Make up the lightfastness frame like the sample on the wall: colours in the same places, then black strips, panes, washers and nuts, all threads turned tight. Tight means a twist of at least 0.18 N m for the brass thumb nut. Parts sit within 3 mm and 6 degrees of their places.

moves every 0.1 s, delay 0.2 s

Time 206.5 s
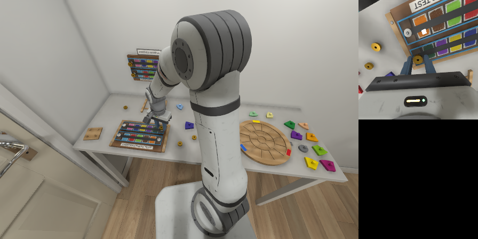C550 R474647361500600500402500518030e509523304

R500500500501441499500
R500499500500441500500
R501499500500441500500
R500500500500441499500
R500500499500441499500
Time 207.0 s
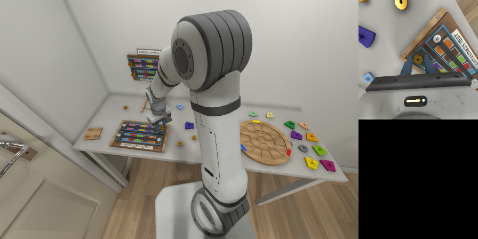C550 R474647361500600500440500420030e509523304

R500500500500441499500
R500500500501441500500
R500500500501441500500
R500500500500441499500
R500500500500441499500
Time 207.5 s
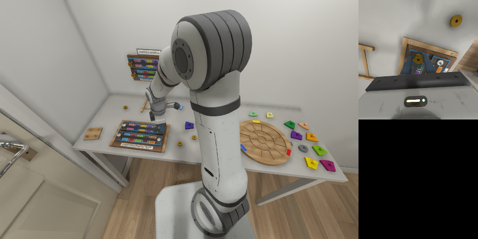C550 R474647361500600500544500410030e509523304

R500500500500441500500
R500499500500443500500
R500499500501456500500
R500500500501471500486
R500500500500487500500
